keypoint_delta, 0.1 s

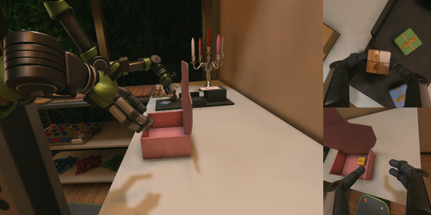R -57 146 401, 64 70 30, 19 23 -95, 54, tips 0 -36 145, 12 35 146, -12 35 147. L 45 279 1123, 29 93 22, 43 8 -90, 48, tips 0 35 145, 12 -29 147, -12 -29 147. Base. Camera 331, -3 31 95, 100 8 0

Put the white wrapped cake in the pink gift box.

R500500500499499504501501495t500500500i500500500m500500501 L498457488493499512508501486t500495499i500504499m500504499 B500500500
